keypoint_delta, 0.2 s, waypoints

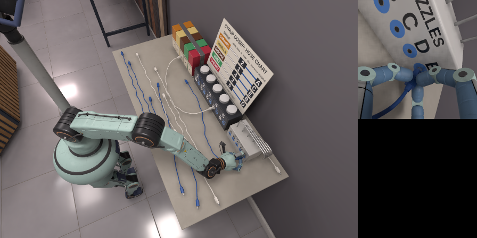R 320 1031 355, 80 46 38, 58 -47 -66, 10, tips 0 -16 132, 6 3 128, -14 8 132. Base. Camera 1086, 0 87 49, 100 1 0

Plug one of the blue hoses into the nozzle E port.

R502500502506495493494505506t500508495i499499499m510493493 B500500500
